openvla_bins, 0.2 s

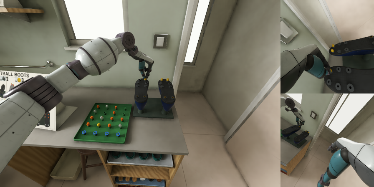R 449 -82 190, 0 81 59, 5 -59 81, 119, tips 21 -14 152, 30 130 154, 6 130 155. L 36 -118 728, 2 80 60, -90 27 -34, 0, tips 21 -49 153, 25 -65 155, 9 -54 89. Base. Head 3 36. Camera 515, 0 -81 -59

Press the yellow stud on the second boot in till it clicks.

128 128 128 128 128 128 255 128 128 128 128 128 128 128 128 128 128 126 126 128 128 128 0 128 128 128 128 128 128 128 128 128 128 128 128 128 128
